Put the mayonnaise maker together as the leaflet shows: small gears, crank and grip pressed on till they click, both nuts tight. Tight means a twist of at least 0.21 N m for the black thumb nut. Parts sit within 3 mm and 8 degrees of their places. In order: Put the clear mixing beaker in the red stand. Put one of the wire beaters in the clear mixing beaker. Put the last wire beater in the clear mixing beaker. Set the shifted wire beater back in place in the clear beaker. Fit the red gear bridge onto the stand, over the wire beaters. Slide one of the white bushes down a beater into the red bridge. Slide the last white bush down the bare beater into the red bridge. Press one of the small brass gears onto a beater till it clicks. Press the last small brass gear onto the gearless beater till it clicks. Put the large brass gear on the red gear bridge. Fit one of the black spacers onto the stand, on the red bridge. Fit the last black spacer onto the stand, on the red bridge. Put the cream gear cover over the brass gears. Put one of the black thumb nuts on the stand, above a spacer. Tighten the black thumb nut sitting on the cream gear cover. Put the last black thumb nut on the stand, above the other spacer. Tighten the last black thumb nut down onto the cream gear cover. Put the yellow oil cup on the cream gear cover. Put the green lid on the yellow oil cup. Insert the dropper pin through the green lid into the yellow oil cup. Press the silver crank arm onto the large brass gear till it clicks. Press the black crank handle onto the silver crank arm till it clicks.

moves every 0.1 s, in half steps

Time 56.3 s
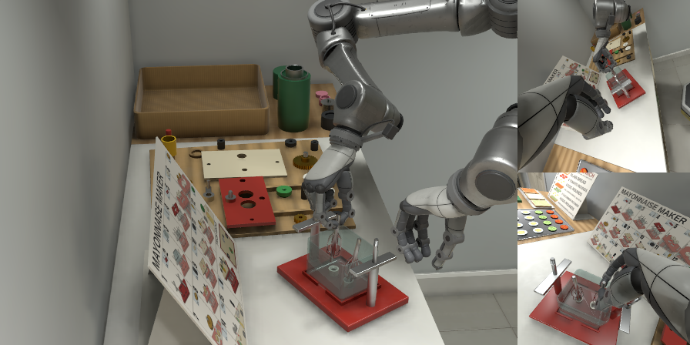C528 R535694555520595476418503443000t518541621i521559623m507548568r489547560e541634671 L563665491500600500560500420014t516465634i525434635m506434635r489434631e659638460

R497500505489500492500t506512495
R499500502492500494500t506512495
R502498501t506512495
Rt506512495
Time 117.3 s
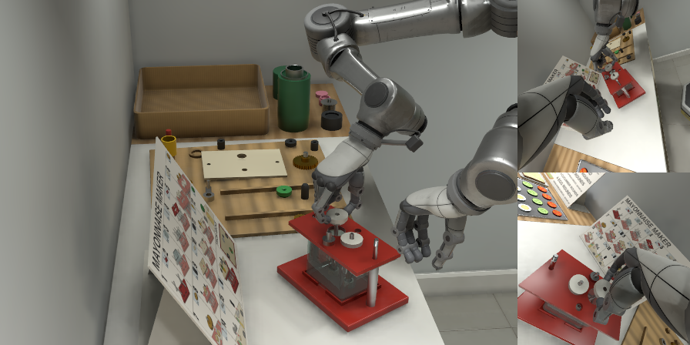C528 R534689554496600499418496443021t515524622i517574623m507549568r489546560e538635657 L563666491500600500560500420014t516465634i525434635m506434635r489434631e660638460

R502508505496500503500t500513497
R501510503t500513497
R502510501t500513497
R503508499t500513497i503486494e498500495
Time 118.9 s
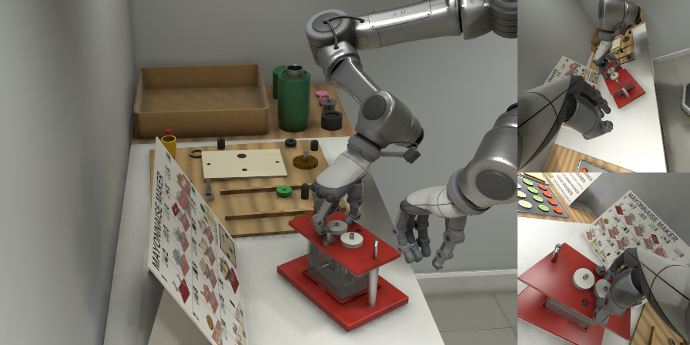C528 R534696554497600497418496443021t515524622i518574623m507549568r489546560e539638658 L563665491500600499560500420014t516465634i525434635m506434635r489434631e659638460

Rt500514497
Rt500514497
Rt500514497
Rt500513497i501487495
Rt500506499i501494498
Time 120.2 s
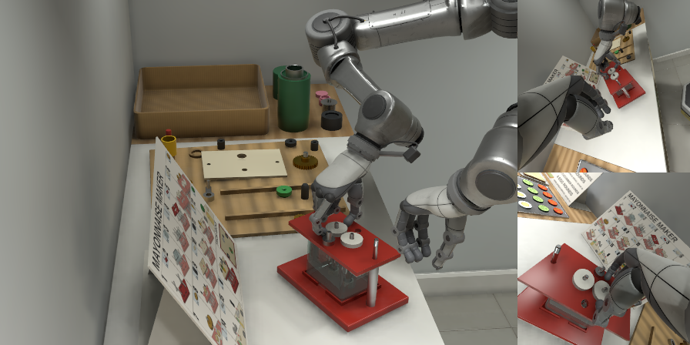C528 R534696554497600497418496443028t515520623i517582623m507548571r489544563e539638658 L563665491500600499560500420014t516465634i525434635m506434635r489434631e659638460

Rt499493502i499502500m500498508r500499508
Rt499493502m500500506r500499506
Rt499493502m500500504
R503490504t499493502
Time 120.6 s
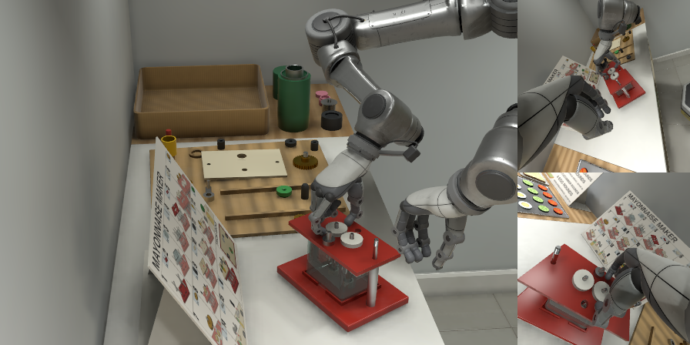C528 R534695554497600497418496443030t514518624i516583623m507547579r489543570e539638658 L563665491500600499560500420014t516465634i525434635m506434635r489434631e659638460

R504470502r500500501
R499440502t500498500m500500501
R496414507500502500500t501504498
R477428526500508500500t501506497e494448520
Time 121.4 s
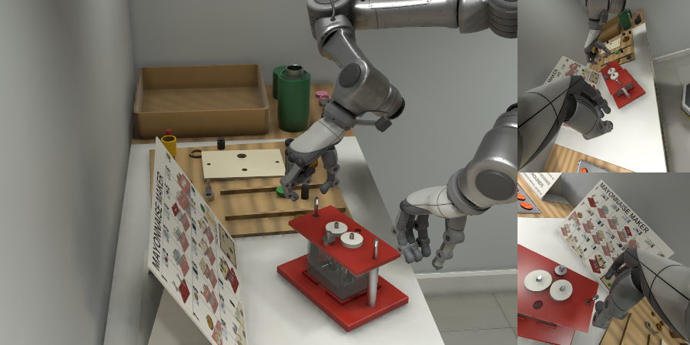C528 R521686569498600498410497457030t514518622i516583623m507547580r489543571e539628669 L563665491500600500560500420014t516465634i525434635m506434635r489434631e659638460

R466560582500522500500
R484560586500522500500
R499558592500522500500
R510556593502520501500
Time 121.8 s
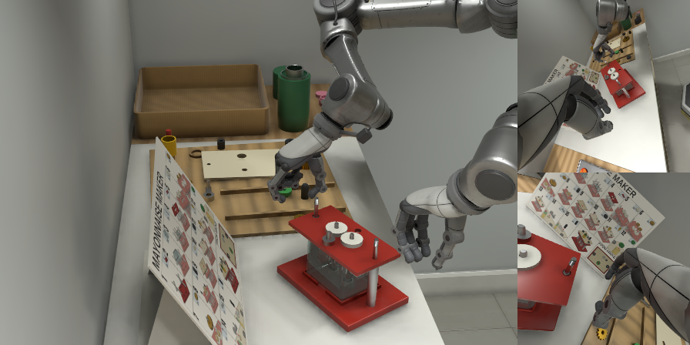C528 R518699587498600498404498472030t514518622i516583623m507547580r489543571e545632682 L563665491500600500560500420014t516465634i525434635m506434635r489434631e660638460

R517554592502520501500e529510556
R516556585500518500500e527504548
R516558574501516498500e525514538
R513552552501512498500e519520524
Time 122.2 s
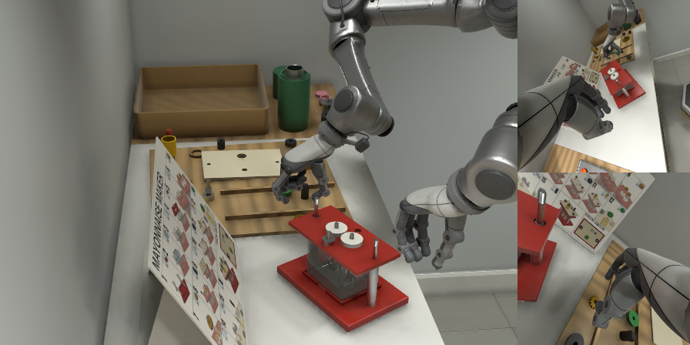C528 R521711604499600499401499484030t514518622i516583623m507547580r489543571e551634694 L563665491500600499560500420014t516465634i525434635m506434635r489434631e659638460

R508542529e510520507
R503526511502502501500
R504512502
hold
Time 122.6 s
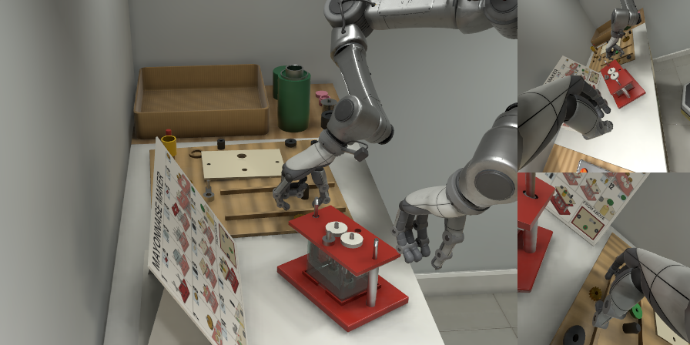C528 R521716607498600500401498486030t514518622i516583623m507547580r489543571e553637695 L563665491500600499560500420014t516465634i525434635m506434635r489434631e659639460

hold
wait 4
R503496499
hold
R503498499
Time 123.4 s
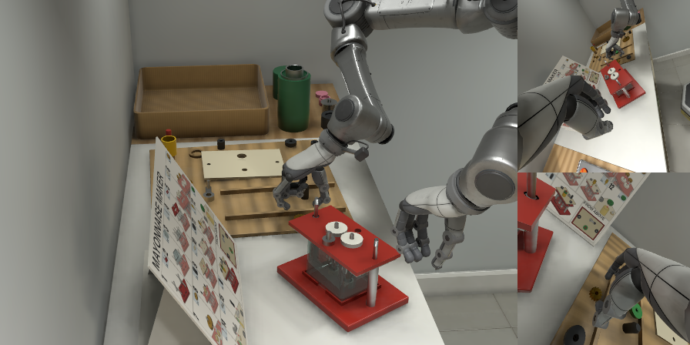C528 R521716606498600500401498486030t514518622i516583623m507547580r489543571e553636695 L563665491500600499560499420014t516465634i525434635m506434635r489434631e659639460

hold
Rt500502500i500498500
R502504501t501505500i501495500
R502510501
R502514501i501495500
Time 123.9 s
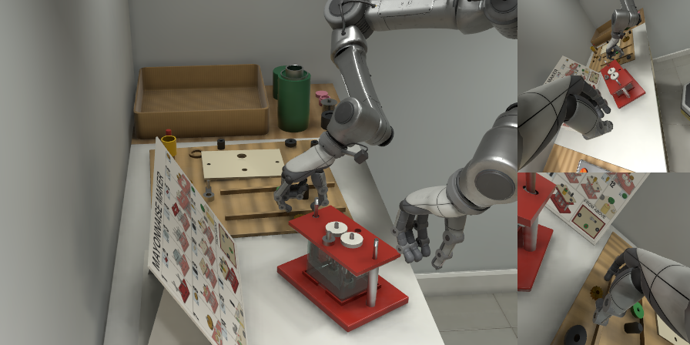C528 R521718607498600500401498486024t515523622i517578623m507547580r489543571e553637695 L563665491500600499560499420014t516465634i525434635m506434635r489434631e659639460

R500514500i500495500
R500516500
R502516501t501504500
R503514499t500501500
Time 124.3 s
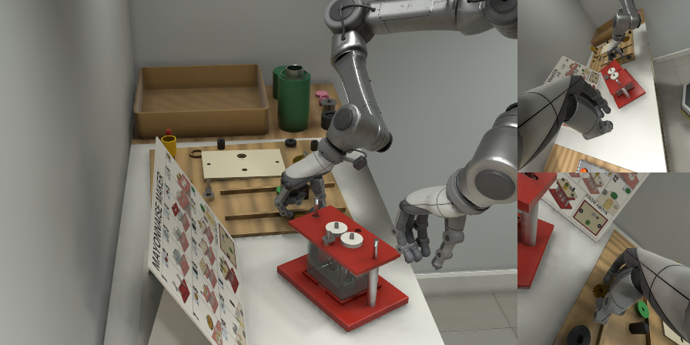C528 R521722607499600500401499486019t515525622i517574623m507547580r489543571e553640694 L563665491500600499560499420014t516465634i525434635m506434635r489434631e659639460

R503512499500500500500t500504499i501496499m500500499r500500499
R502508501t500501500i500499500m500501500r500501500
R502506501t500503499i500498499
Rt500501500i499502500m500500501r500500501
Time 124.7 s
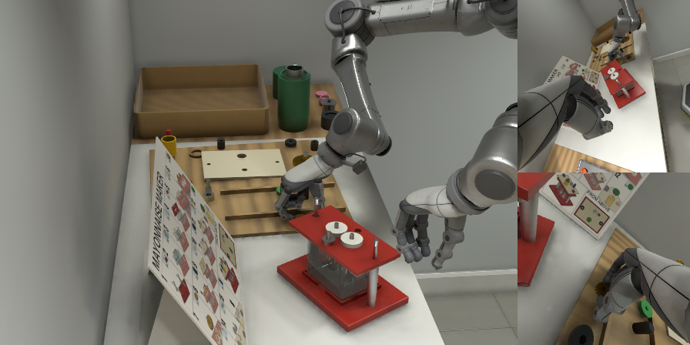C528 R521724607499600500401499486016t516527622i518572623m507547580r489544571e554641694 L563665491500600499560499420014t516465634i525434635m506434635r489434631e659639460

hold
Ri500501501
hold
Rt500501500i500499500
Rt501504500i501495500
hold
Rt501504500i501495500
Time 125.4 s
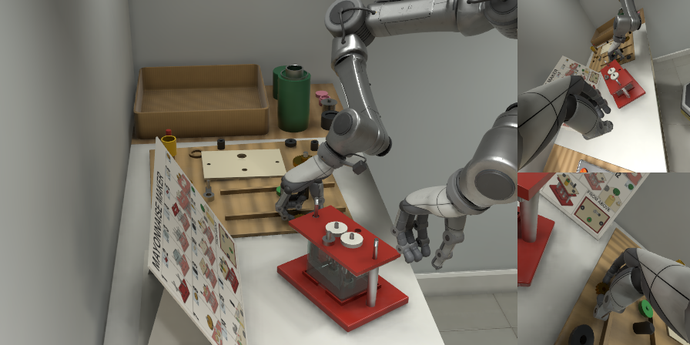C528 R521724607499600500401499486012t516530622i518570624m507547581r489543572e554642694 L563665491500600499560499420014t516465634i525434635m506434635r489434631e659639460

Rt501504500i500495500
Ri500496499m500500499r500500499
Rt501510497i502490495m500500497r500500497
Rt501517494i503483491m500500496
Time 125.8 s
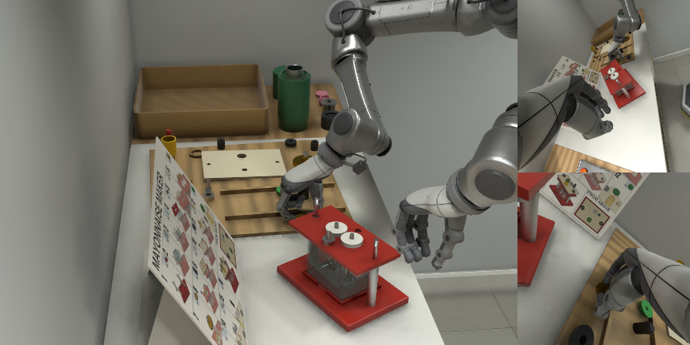C528 R521724607499600500401499486009t517532622i519567623m507547579r489544570e554642694 L563665491500600499560499420014t516465634i525434635m506434635r489434631e659639460

Rt501518493i503482491r500500497
Rt501519494m500500497r500500497
Rt501519494m500500497r500500497
Rt501519494m500500497r500500497
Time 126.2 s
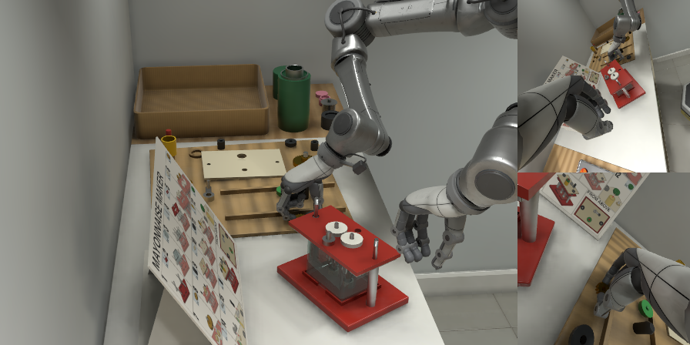C528 R521724607499600500401499486008t517533622i518567623m507547574r489544566e554642694 L563665491500600499560499420014t516465634i525434635m506434635r489434631e659639460

Rt501519494m500500497r500501497
R503492499t501518494m500500497r500501497
R503474499t501518494m500500497r500501497
R503452499t501518494m500500497r500501497
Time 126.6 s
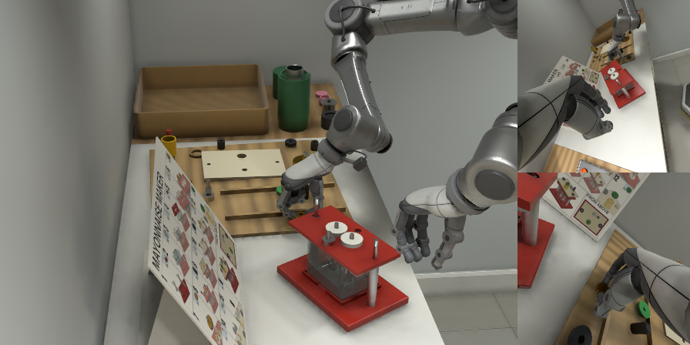C528 R521721606499600499401498486008t517533622i518567623m507547571r489545562e554640694 L563665491500600499560499420014t516465634i525434635m506434635r489434631e659639460

R504428497t501518494m500501497e489452503
R506412488500498500500t501518494r500501499
R512406468500492500500t501518494m500501499r500501499
R520412449501488498500t501518494
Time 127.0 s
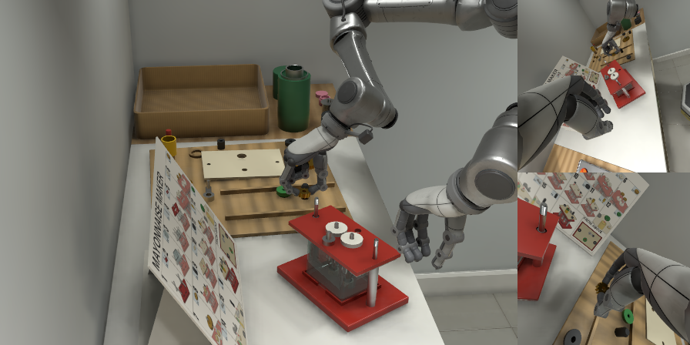C528 R522703602498600499402498482008t517533622i518567623m507548568r489546560e551631694 L563665491500600499560499420014t516465634i525434635m506434635r489434631e659638460

R524422433501486498500t501519494
R527434422501484498500t501519493
R531442415500482500500t501518493e465498432
R532448413502480501500t501518493e465496425
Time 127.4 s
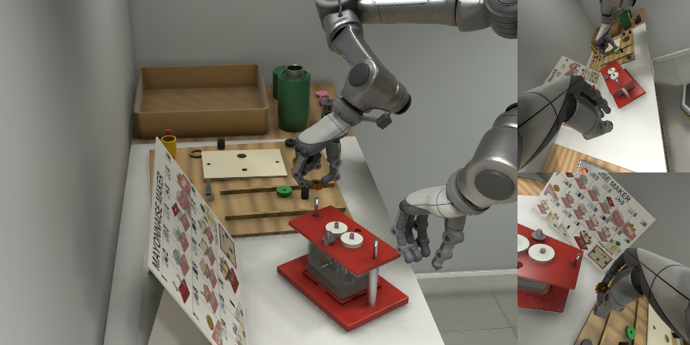C528 R528690585499600499405499470008t517533622i518567623m507548568r489546560e545629684 L563666491500600499560499420014t516465634i525434635m506434635r489434631e659638460

R533450411500480500500t501518494e468496420
R531450410500480500500t501518494
R531450410500480500500t501518494
R533452411500480500500t501518494
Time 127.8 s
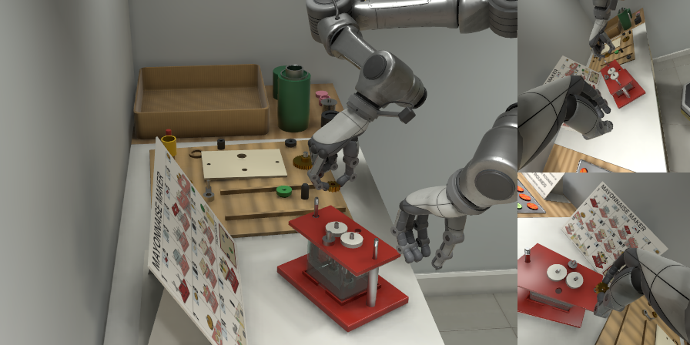C528 R533681569499600500409499458008t517533622i518567623m507548568r489546560e539628668 L563665491500600499560499420014t516465634i525434635m506434635r489434631e659638460

R533458411498480499500t501518494
R532470413498480499500t501518494e486494414
R527498422497484501500t501518493e492506426
R523524440499488502500t501518493
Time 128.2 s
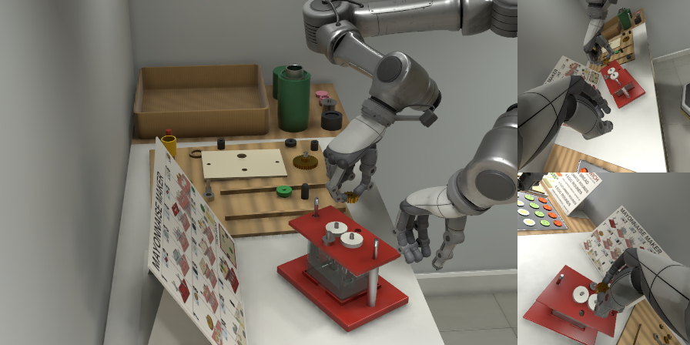C528 R540677548499600499416499445008t517533622i518567623m507548568r489546560e536627651 L563666491500600499560500420014t516465634i525434635m506434635r489434631e659638460

R513550466500492500500t501518493
R506562488498496499500t501518494
R502556501t501518494
R503538504t500518494
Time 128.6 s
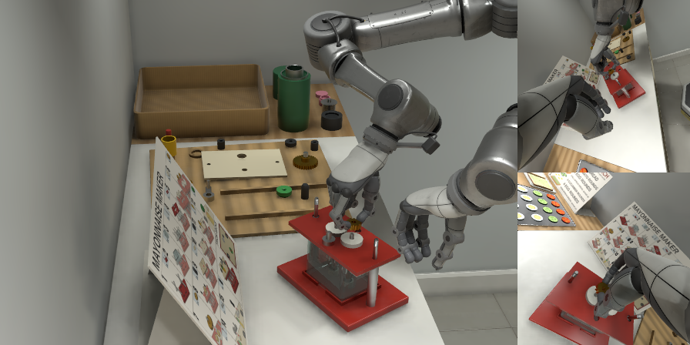C528 R541687545500600500418499443008t517533622i518567623m507548568r489546560e537635646 L563665491500600500560500420014t516465634i525434635m506434635r489434631e659638460

R503518504t500518494
Rt500518493
Rt500518493
Rt500518493
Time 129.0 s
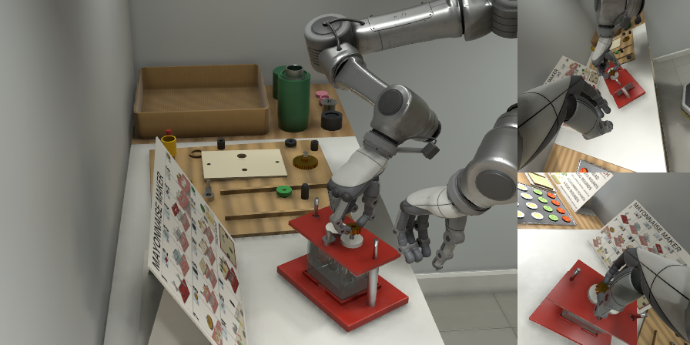C528 R541690545500600499418499443008t517533622i518567623m507548568r489546560e537637647 L563665491500600500560500420014t516465634i525434635m506434635r489434631e659638460

Rt500518494
Rt500518494
R501498503t500518494
Rt500518493
R501498503t500518493
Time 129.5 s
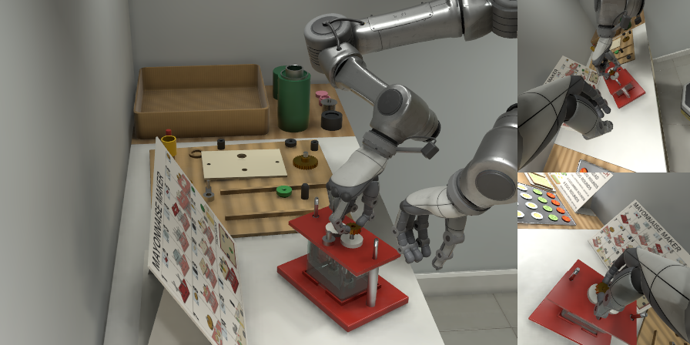C528 R541690545500600499418499443008t517533622i518567623m507548568r489546560e538637647 L563665491500600500560500420014t516465634i525434635m506434635r489434631e659638460

Rt500518493
Rt500518494
Rt500518494
R501502503502500496500t502528488i506474485
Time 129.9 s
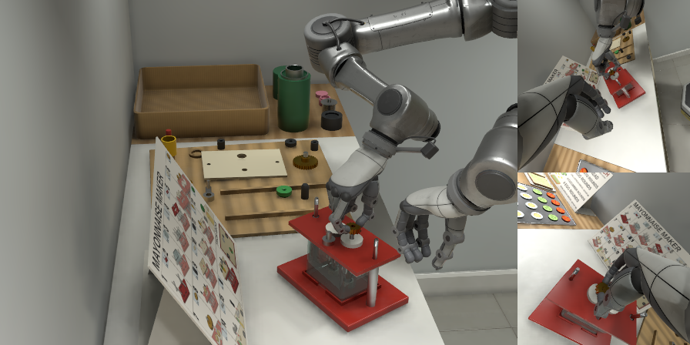C528 R541690546500600499418499443008t517533622i518567623m507548568r489546560e538637647 L563665491500600500560500420014t516465634i525434635m506434635r489434631e659638460

R501504503505500491500t502531485i506471482
R499504502505500491500t503532484i507470481
R500504500502500492500t503532485
R502506501t502532485
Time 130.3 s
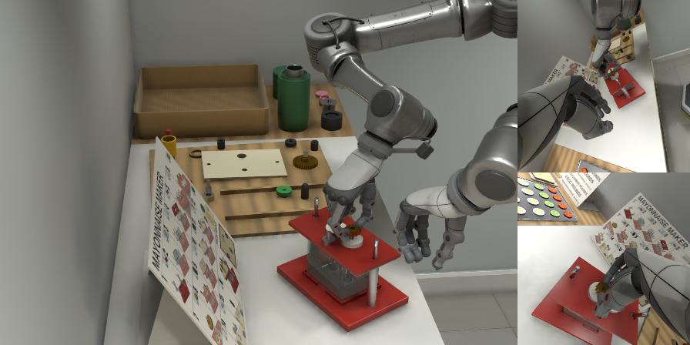C528 R541691546505600502418505443008t517533621i518567623m507548568r489546560e537636647 L563665491500600499560500420014t516465634i525434635m506434635r489434631e659638460

R502508501t503532485
R502510501t503532485
R502510501t503532484
R504506502t503532484
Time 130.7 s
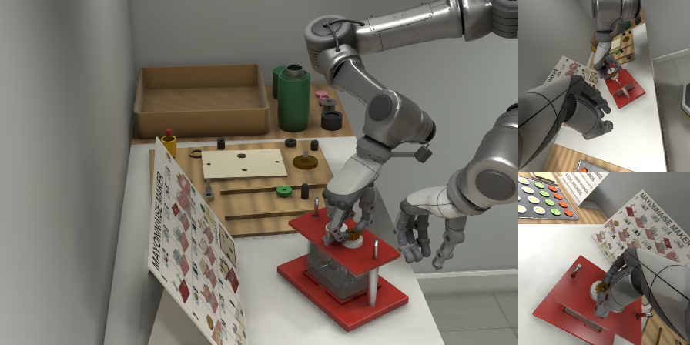C528 R541693546506600502418506443008t517533622i518567623m507548568r489546560e538638647 L563665491500600499560500420014t516465634i525434635m506434635r489434631e659638460

R504502502t502532485
Rt502532485
Rt502532485
Rt502532484
R501504503t502532484
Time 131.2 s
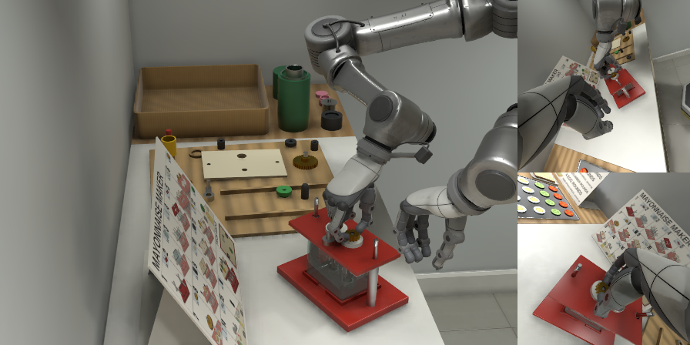C528 R541693546506600501418506443008t517533622i518567623m507548568r489546560e538638647 L563665491500600500560500420014t516465634i525434635m506434635r489434631e659638460

R501508503t502532484
R502512501t502532484
R504516502t502532484
R503518504t502532485e502504496
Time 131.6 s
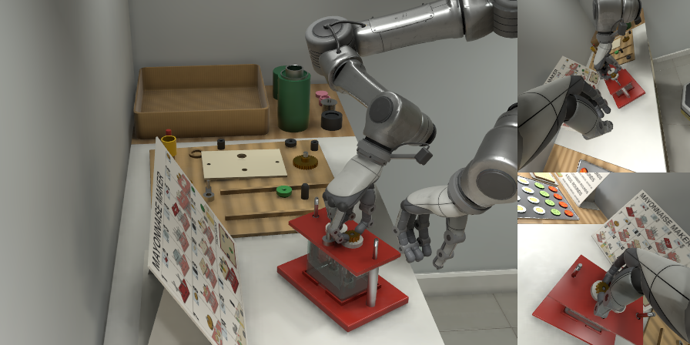C528 R541694545505600501418505443008t517533621i518567623m507548568r489546560e538639647 L564665491500600499560500420014t516465634i525434635m506434635r489434631e659638460

R503522504t502532485
R503522504t502532485
Rt504532486
R503520504t504532485
